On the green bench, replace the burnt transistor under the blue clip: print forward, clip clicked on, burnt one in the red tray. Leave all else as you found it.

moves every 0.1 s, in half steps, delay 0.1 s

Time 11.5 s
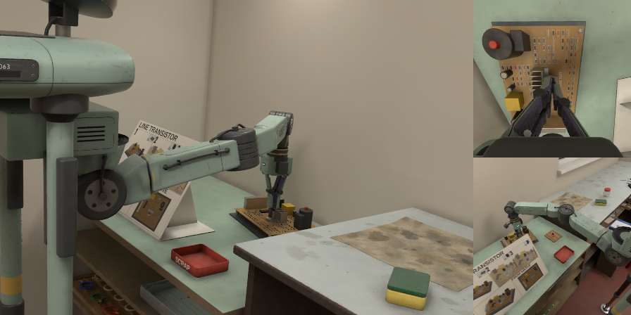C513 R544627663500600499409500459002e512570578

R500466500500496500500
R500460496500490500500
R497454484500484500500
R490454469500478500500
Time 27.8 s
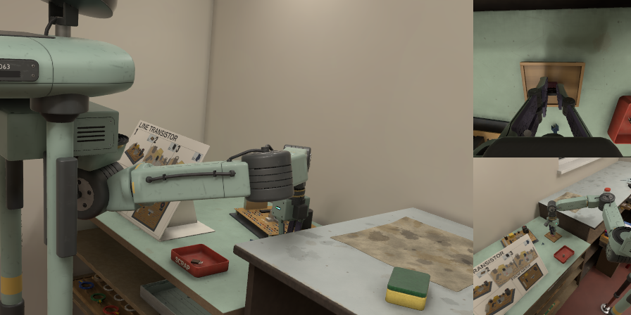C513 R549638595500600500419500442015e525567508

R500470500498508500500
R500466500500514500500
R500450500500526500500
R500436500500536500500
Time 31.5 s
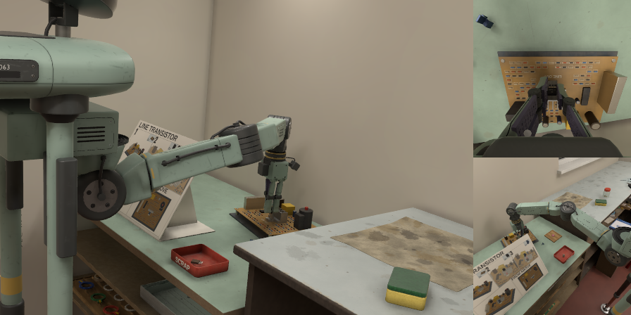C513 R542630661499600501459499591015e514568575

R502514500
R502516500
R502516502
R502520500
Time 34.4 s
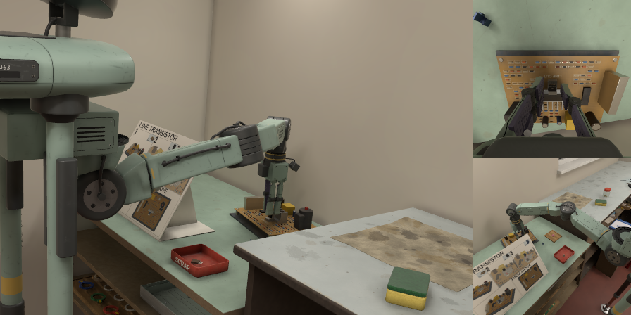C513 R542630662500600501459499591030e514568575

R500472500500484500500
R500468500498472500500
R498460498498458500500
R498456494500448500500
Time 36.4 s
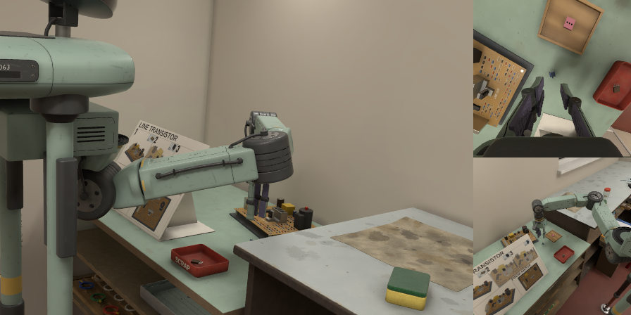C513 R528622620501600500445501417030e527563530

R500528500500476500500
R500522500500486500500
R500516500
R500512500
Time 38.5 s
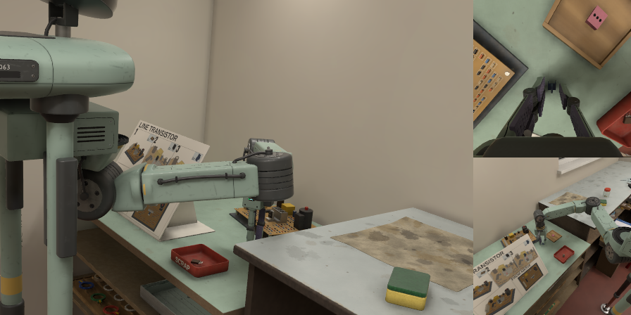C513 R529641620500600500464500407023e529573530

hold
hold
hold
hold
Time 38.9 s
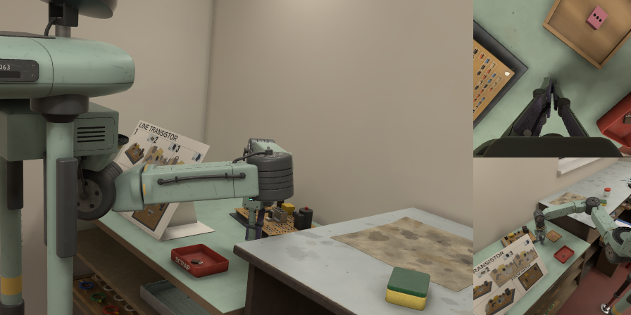C513 R529641620500600500464500407003e529573530

hold
hold
R500490500
R500478500500502500500
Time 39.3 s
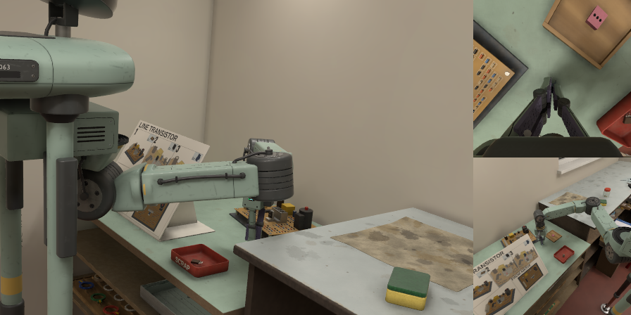C513 R529641620500600500464500407002e529573530

R500462500500508500500
R500452500500514500500
R500432500500522500500
R500418502500528500500
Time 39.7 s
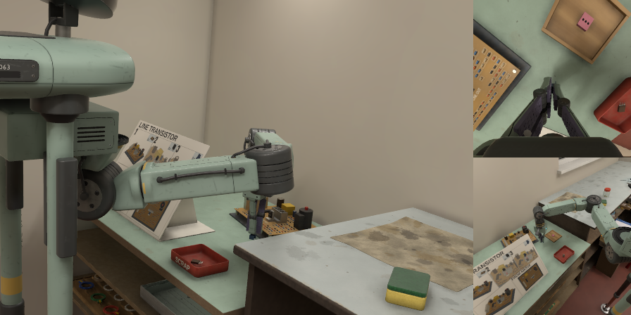C513 R529634620500600500460500409002e528569529

R505418514500530500500
R510430531500532500500
R520454555498534500500
R528474576500534500500
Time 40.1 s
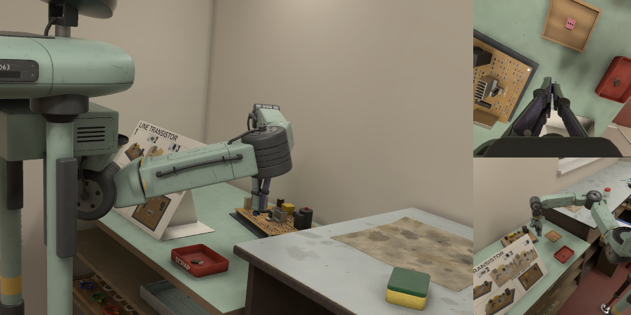C513 R530616624500600500438500421002e526561532

R533492592500534500500
R536498598500534498500
R536500600500534498500
R536502600502532498500
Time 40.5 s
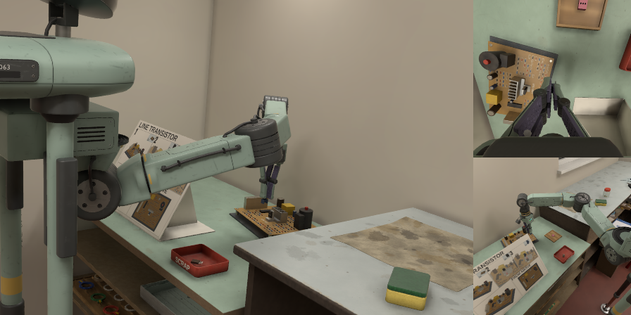C513 R537614643499600499421499439002e522561552

R533506588502530498500
R528512572502524496500
R520526551502516496500
R512542531502510496500
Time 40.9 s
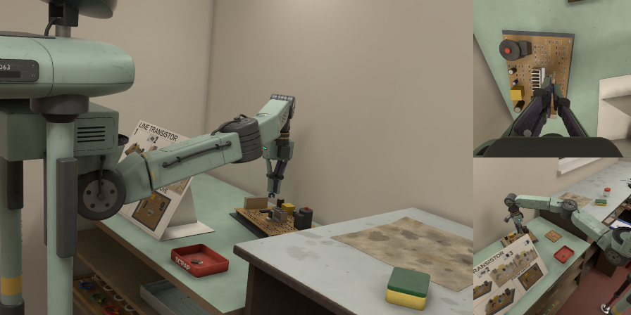C513 R543615660499600500410499456002e513564574

R507546513
R502534504
R502522500
R500514500
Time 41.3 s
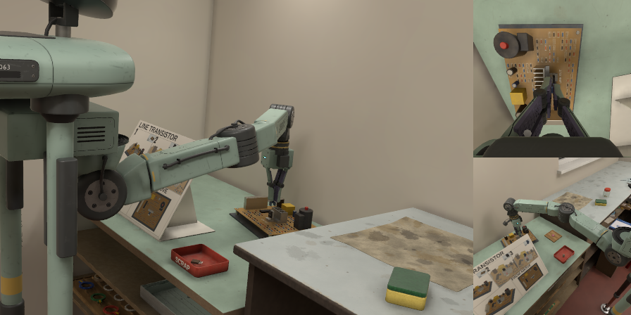C513 R544623663501600500409501459002e512569579

R500508500
hold
hold
hold
R500508500
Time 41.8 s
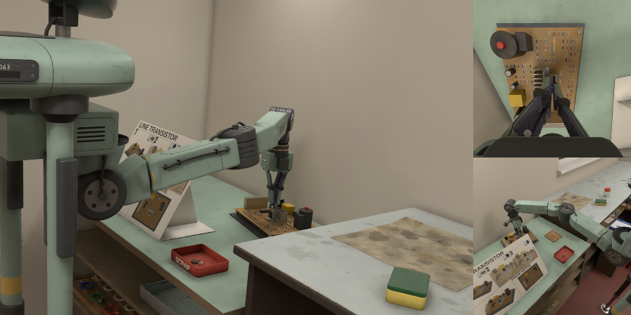C513 R544624663501600500409501459002e512569578

R500512498
R500516498
R500514500
R500514500
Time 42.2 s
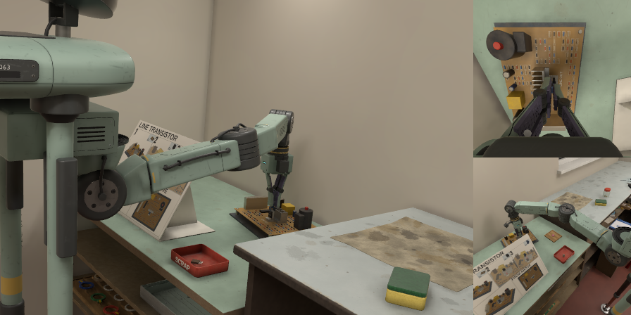C513 R544626663501600500409501459002e513570578

R500512500
hold
hold
hold
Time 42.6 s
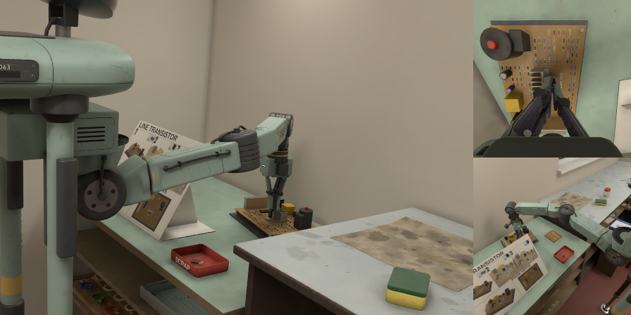C513 R544628663500600500409501459002e513571578

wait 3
R500500498
hold
hold
R502504498
R502508498
R500512498
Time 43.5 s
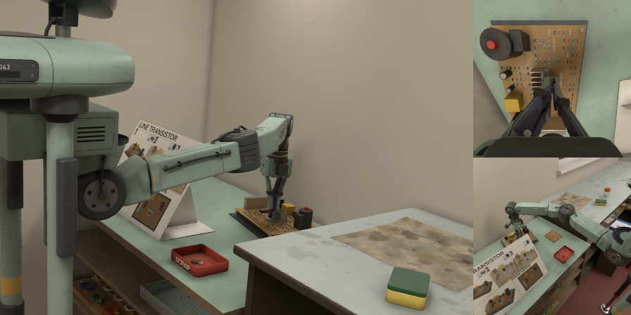C513 R544628663501600501409501459002e513571577

R500516498
R500520498
R502524498
R502524498
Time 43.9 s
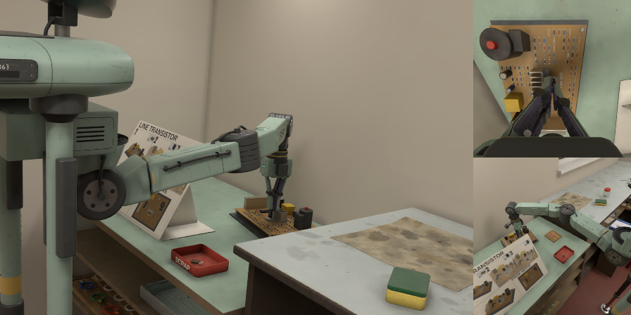C513 R544629663501600501409501459002e513572577

hold
R500516498
R502510498
R502504498
R502498498
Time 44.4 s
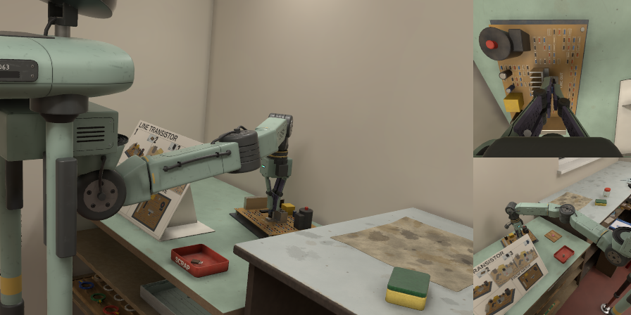C513 R544629663501600501409501459002e513572577

hold
hold
R500496498500500500524
hold
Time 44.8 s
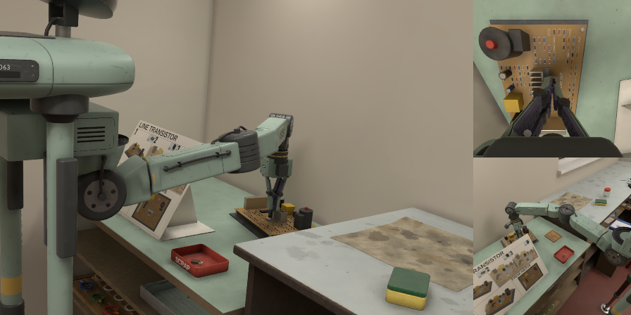C513 R544629663500600501409501459002e513572577

hold
R500500500
hold
hold
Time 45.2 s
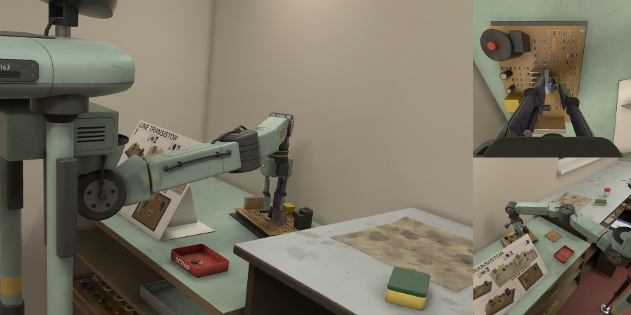C513 R544628662500600501409501459025e513571577

R500494500
R500480500
R500460500498500500540
R498438500498500500540
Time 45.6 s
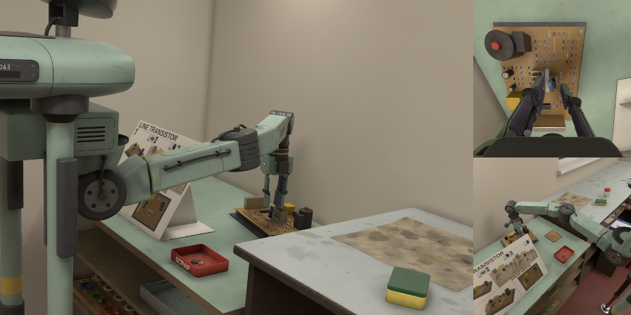C513 R544626662500600500409500459030e513571577

R498422502500498500540
R500412502500500500540
R502420500500500500534
R500442500
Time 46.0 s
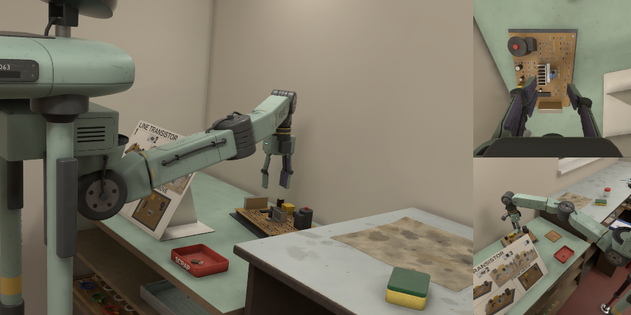C513 R544609663500600500409500459059e509564580

R500462500
R498478500
R500490500
R502494500
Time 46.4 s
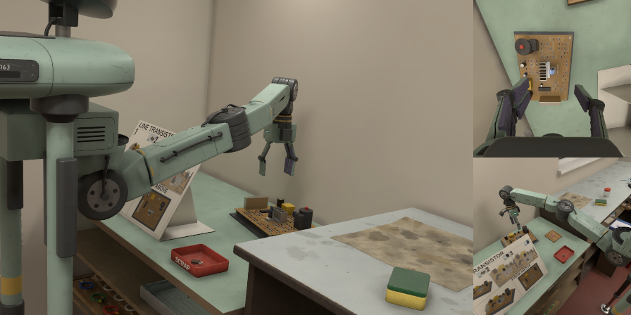C513 R544602662500600500409500458080e506560583

hold
hold
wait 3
R498502502
hold
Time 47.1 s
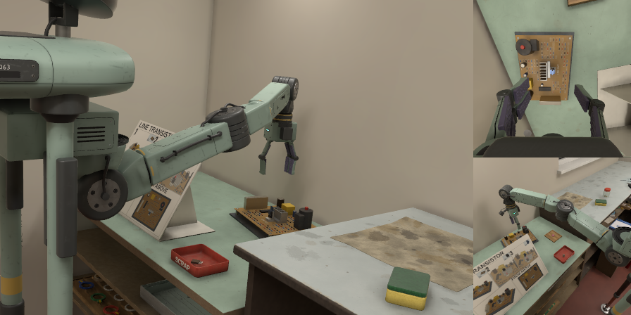C513 R544601662500600500409500458080e505560583

hold
hold
hold
hold
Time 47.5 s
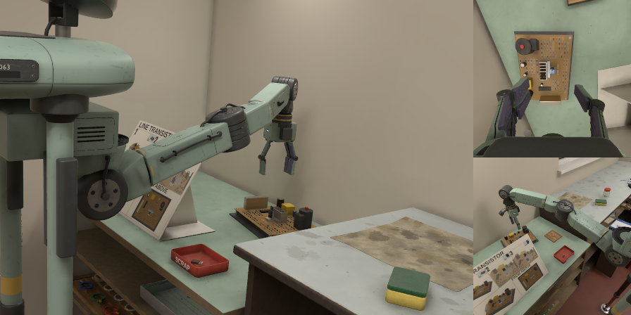C513 R544602663500600500409500458080e505560583

hold
hold
hold
hold
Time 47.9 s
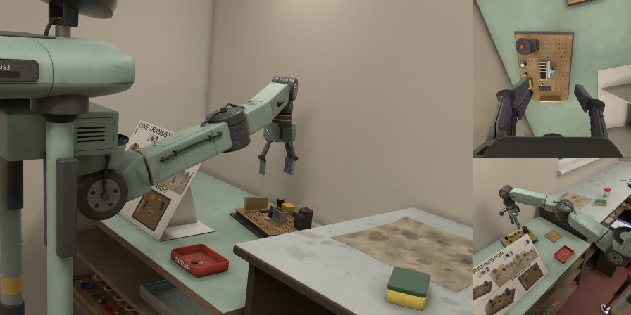C513 R544602663500600500409500458080e505560583

done
